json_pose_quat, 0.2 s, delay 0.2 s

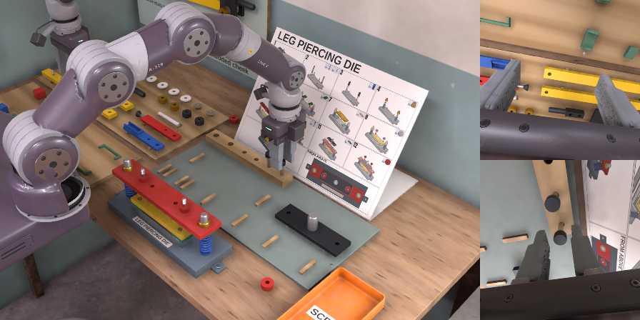R 560 -296 66, 0 0 -100, 100 -1 0, 30. L 371 217 157, 1 0 -100, 0 100 0, 94. Base. Camera -305 -1026 934, 56 56 -61, 70 -71 0
{"right": {"position": [0.560, -0.296, 0.066], "rotation": [0.001, 0.710, 0.704, -0.002], "gripper": 0.030}, "left": {"position": [0.371, 0.217, 0.157], "rotation": [0.004, -0.001, 1.000, 0.001], "gripper": 0.094}, "base": [0.000, 0.000, 0.000]}

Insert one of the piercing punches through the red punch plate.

{"right": {"position": [0.560, -0.297, 0.066], "gripper": 0.000}}
